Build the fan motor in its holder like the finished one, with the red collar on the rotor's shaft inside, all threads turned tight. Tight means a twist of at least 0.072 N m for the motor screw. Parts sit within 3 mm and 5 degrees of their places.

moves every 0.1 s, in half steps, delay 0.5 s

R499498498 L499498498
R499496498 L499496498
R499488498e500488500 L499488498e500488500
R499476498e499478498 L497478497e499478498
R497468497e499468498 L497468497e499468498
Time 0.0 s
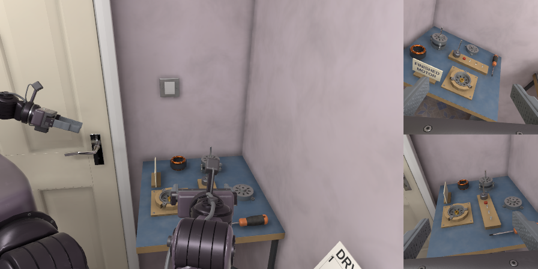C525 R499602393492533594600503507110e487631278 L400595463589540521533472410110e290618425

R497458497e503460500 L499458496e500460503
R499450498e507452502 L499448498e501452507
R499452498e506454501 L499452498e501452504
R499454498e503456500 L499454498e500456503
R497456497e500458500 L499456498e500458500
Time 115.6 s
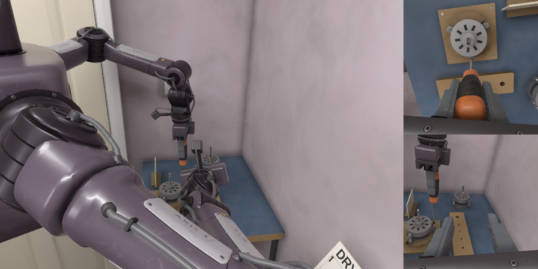C525 R504604423511527596597475496044e517565286 L482625474502600499495501600029e410532482

L496504498
L496508498500508500500
L497508500500550500500
L499504498500596500500e517482492
L499502498500614500500
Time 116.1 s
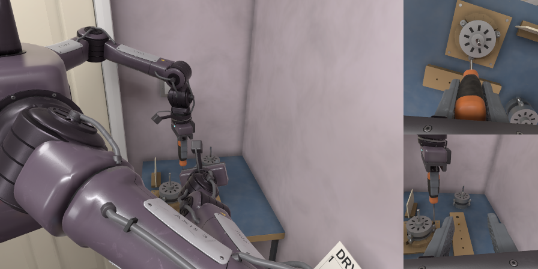C525 R504604423511527596597475496044e517565286 L482625475502600500466501594029e411531482

L497502497502616499500
L497502497500616500500e517478489
L499502498500616500500e514486492
L499502498500616500500
L499502498500618500500e510502497
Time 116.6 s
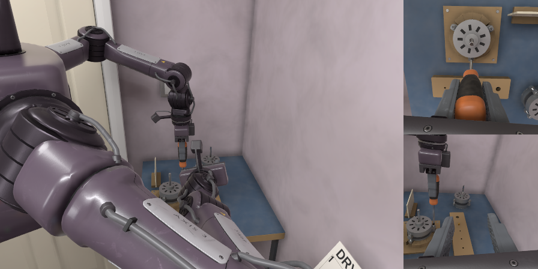C525 R503604423511527596597474496044e517565286 L482627475501600499503501600029e412530481

L497502497500618500500
L497502497499616498500e503506500
L497502497500616500500
L497502497500618500500e509506498
L497502497500618500500
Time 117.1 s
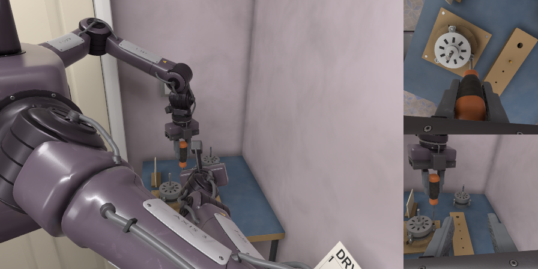C525 R503604423511527596597475496044e517565286 L482627475500600499591501541029e414525479

L496502498498616501500e503506500
L496502498498616501500
L496502498498616501500e503506500
L496502498500616500500e501510502
L496502498500616500500
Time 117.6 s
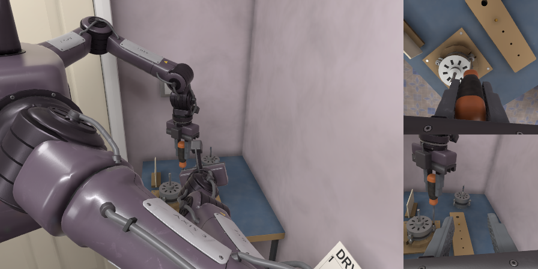C525 R503604423511527596597474496044e517565286 L482627475499600501576501435029e415525479

L496502498498616501500e503504500
L496502498501618502500
L496502498500618500500
L497500500500606500500
L497492500500548500500
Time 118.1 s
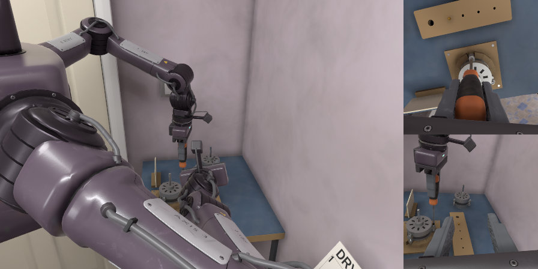C525 R504604423511527596597475496044e517565286 L482627475500600502475502403029e415525479

L499482498500480500500
L499474498500430500500
L497474500500402500500
L496480501500392500500
L493488503500390500500e498514504
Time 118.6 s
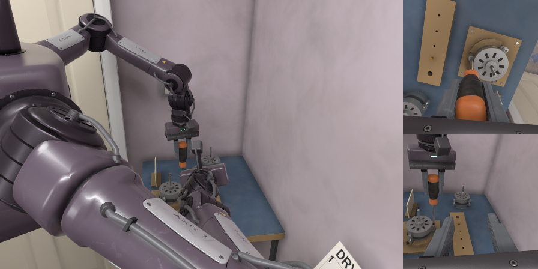C525 R503604423511527596597475496044e517565286 L482627475501600501403501477029e415522478

L491494508500390500500e500512503
L488496510500390500500e492514506
L484498513499390498500e491518508
L480498513499388498500e486520508
L478500515500388500500e487508506
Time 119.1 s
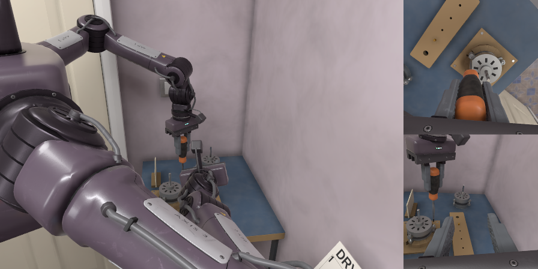C525 R504604423511527596597475496044e517565286 L482622475500600502435501424029e413524479

L476498514500390500500e485502504
L474498513500390500500e479504506
L473498511500390500500e481500505
L472498510500390500500e477504506
L471498505500390500500e477510506
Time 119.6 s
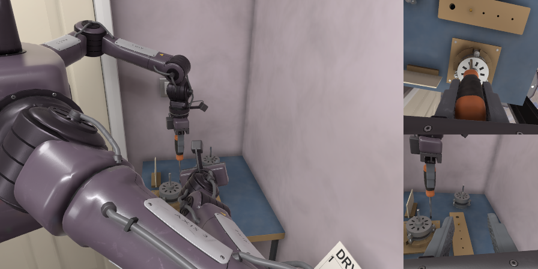C525 R504604423511527596597475496044e517565286 L479621478499600500535500406029e409528482

L471500503500390500500e475500504
L471498503500390500500e477500503
L474498500499388498500e475510504
L476498499499388498500e480512503
L478498498498390501500e486498501
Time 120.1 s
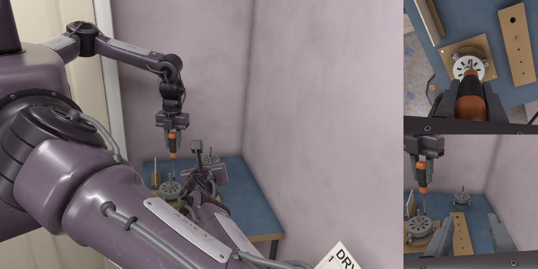C525 R504604423511527596597475496044e517565286 L472621482500600499599500485029e402528484

L482498497498390501500e490498500
L488502497500388500500e491510502
L492508496500390500500e497514503
L495514497500390500500
L499516498500394500500
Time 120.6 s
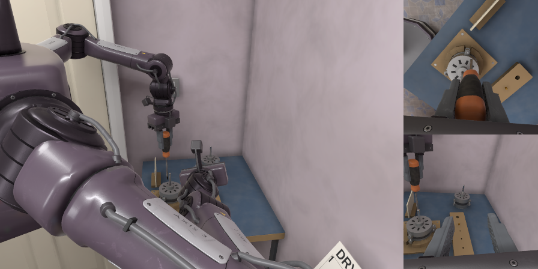C525 R503604423511527596597474496044e517565286 L465621483501600499560500580029e393530485

L499516498499420498500
L499512498499460498500
L497506497500528500500
L499504498502586499500e509486498
L499504498502610499500
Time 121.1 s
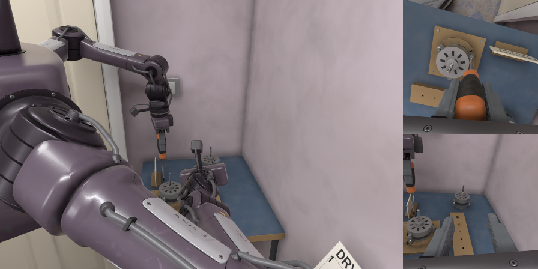C525 R503604423511527596597474496044e517565286 L462623483501600500460500592029e390532486

L499504498502616499500
L499504498502618499500
L499504498500618500500e513484497
L499504498500618500500
L499504498502618499500
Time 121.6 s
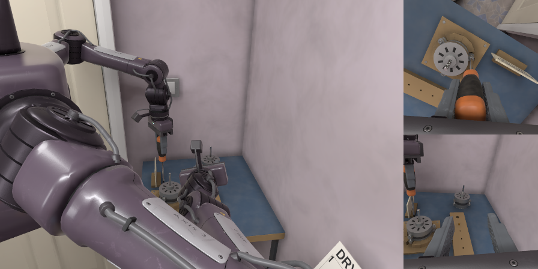C525 R503604423511527596597474496044e517565286 L462626483502600499454501589029e391533486

L497504497502618499500
L499504498502618499500
L499504498500616500500
L499504498500616500500
L499502498500618500500
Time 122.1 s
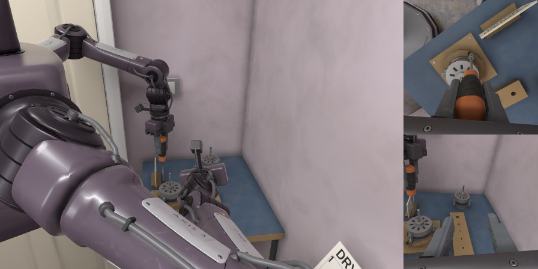C525 R503604423511527596597474496044e517565286 L462626483500600498559501581029e393530485

L497502497500618500500
L497502497502616499500
L497502497500616500500e506506501
L499502498500616500500
L497502497500616500500
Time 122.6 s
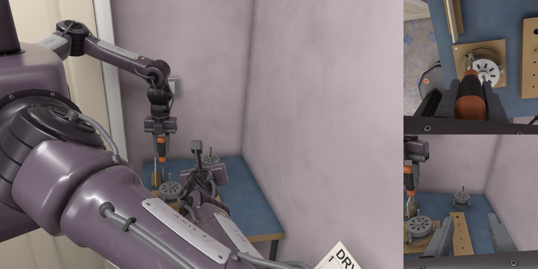C525 R503604423511527596597475496044e517565286 L462626483499600499599501483029e395527484

L497502497500616500500e503502500
L497502497500618500500
L496502498500616500500e497510503
L496502498500616500500
L497502500500616500500
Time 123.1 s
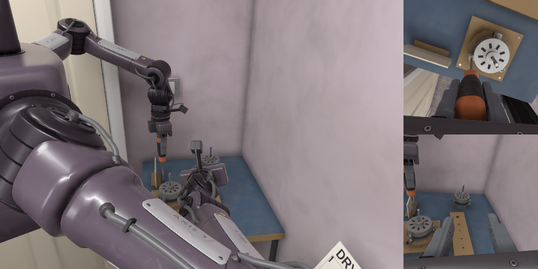C525 R503604423511527596597475496044e517565286 L462626483499600501529501404029e396526484

L497502500500608500500
L499502498500568500500
hold
L499502498500504500500
hold
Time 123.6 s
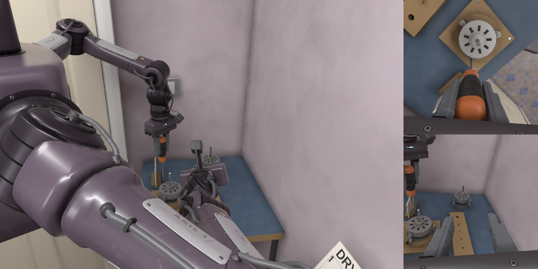C525 R503604423511527596597475496044e517565286 L462626482500600502427501432029e394526484

L496500498502498499500
L497494497502480499500
L499486498500458500500
L499486498500426500500
L499492498500398500500e504508502
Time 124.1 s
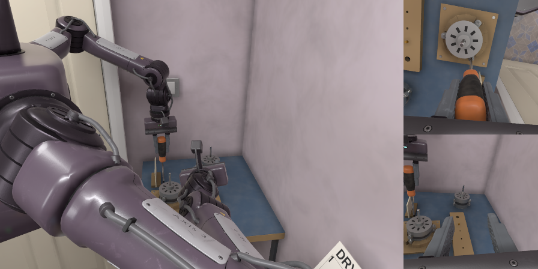C525 R503604423511527596597475496044e517565286 L462626483500600501403501477029e395524484

L499498498500386500500e507510502
L499498498500384500500
L499498498500382500500
L497498500499382498500
L497498500500384497500e501514502
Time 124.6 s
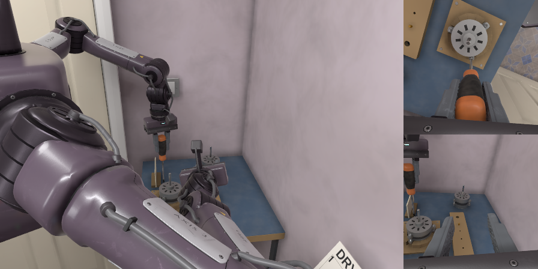C525 R503604423511527596597475496044e517565286 L462625483500600502415501447029e394525484

L496498498500384500500
L497498497500384500500
L499498498500384500500e507500499
L499498498500384500500e509494498
L499498498500382500500
